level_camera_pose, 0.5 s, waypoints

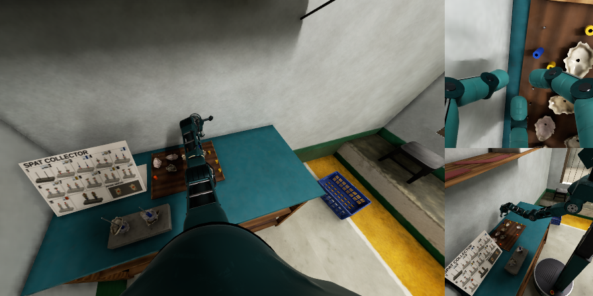R -156 626 648, -8 93 37, -14 35 -92, 26, tips 0 -21 152, 18 11 153, -18 11 152. Base. Camera 789, 0 77 64, 100 0 0
R461657412492593537486535408026t500500500i500500500m500500500 B500500500

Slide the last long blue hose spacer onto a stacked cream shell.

R461680414492593536486535407025
